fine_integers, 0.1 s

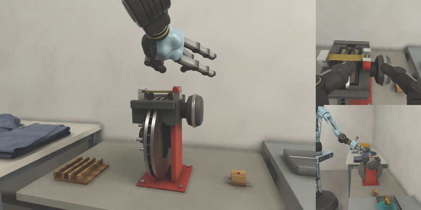R 748 -42 429, 81 32 -49, 36 -93 0, 47, tips 0 -37 176, 30 124 158, 0 33 178, -30 124 157. Base. Camera 168 -444 414, 77 62 -15, 63 -78 -2
74772,-4233,42890,-25154,-4717,-14724,4676,0,-3683,17565,3034,12368,15788,0,3323,17783,-3034,12415,15738,0,0,0

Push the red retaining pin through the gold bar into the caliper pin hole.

73906,-4635,44293,-25132,-4749,-14693,4529,0,-3595,17565,3034,12414,15746,0,3372,17790,-3034,12401,15736,22,0,1
